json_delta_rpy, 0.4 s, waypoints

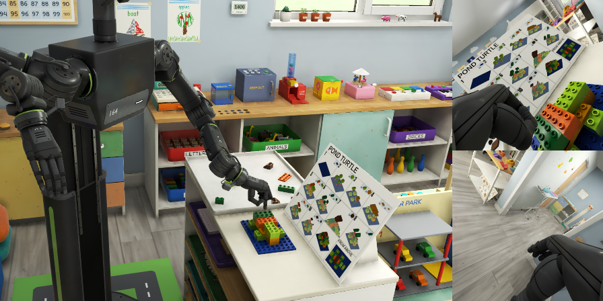R 277 -442 421, -1 0 -100, 92 -39 -1, 81, tips 13 -10 103, 18 89 104, 3 90 105, -11 90 102, -24 88 86. L 476 258 84, 28 12 -95, -87 -38 -31, 0, tips 23 -41 71, 14 -43 105, 5 -37 67, -9 -34 59, -20 -33 56. Base. Camera 1013 -1094 910, -42 82 -40, 88 47 5

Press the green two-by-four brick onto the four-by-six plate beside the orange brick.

{"right": {"position": {"x": 0.0, "y": 0.1, "z": 0.0}, "thumb": {"thumb_x": -0.1, "thumb_y": 0.1, "thumb_z": 0.0}}, "left": {"position": {"x": 0.5, "y": 0.6, "z": -6.1}, "thumb": {"thumb_x": -4.9, "thumb_y": 3.4, "thumb_z": -3.0}, "index": {"index_x": 0.5, "index_y": 1.6, "index_z": -0.4}, "middle": {"middle_x": 0.0, "middle_y": 0.0, "middle_z": -5.0}, "ring": {"ring_x": 0.0, "ring_y": 0.2, "ring_z": -2.6}, "little": {"little_x": 1.0, "little_y": 0.0, "little_z": -5.0}}}
